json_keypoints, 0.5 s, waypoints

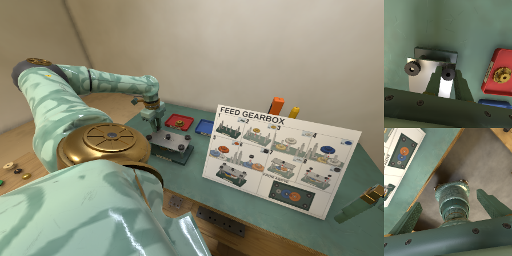R 411 -27 249, 0 0 -100, 0 -100 0, 110. L 230 625 99, 0 1 -100, 83 56 0, 25. Base. Head 62 39. Camera 131 76 524, 37 69 -63, 88 -47 0
{"right": {"points": [410.8, -26.7, 369.3, 410.7, 38.4, 249.3, 410.6, -91.6, 249.3]}, "left": {"points": [230.2, 623.9, 218.6, 248.5, 637.5, 98.6, 211.6, 612.3, 98.5]}, "base": [0.0, 0.0, 0.000], "head": [1.082, 0.677]}

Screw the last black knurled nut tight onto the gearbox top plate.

{"right": {"points": [410.7, -26.4, 369.1, 410.7, 38.6, 249.1, 410.6, -91.4, 249.1]}, "left": {"points": [229.8, 624.0, 216.0, 238.1, 618.8, 95.9, 220.9, 629.5, 96.0]}, "base": [-0.1, 0.0, 0.000]}
